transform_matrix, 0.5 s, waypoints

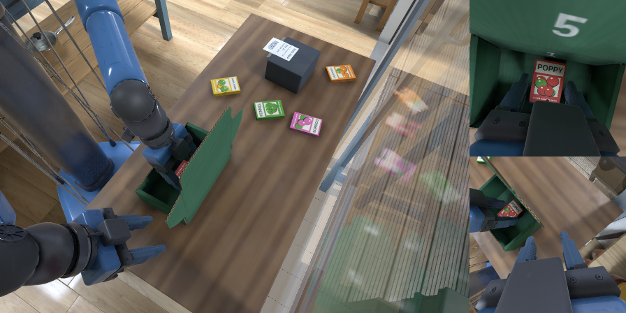R 512 -183 144, 30 52 -80, 85 -53 -3, 46. L 466 -7 37, 41 0 -91, 0 -100 0, 68. Base. Camera 692 -229 668, -21 43 -88, 88 48 3
right matrix: 0.443 0.846 0.297 0.512 0.669 -0.533 0.519 -0.183 0.597 -0.032 -0.802 0.144; gripper: 0.046
left matrix: 0.912 -0.001 0.410 0.466 -0.001 -1.000 -0.001 -0.007 0.410 0.001 -0.912 0.037; gripper: 0.068
base: 0.000 0.000 0.000

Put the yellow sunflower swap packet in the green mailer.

left matrix: 0.972 -0.002 0.236 0.461 -0.002 -1.000 -0.001 0.065 0.236 0.001 -0.972 0.104; gripper: 0.074
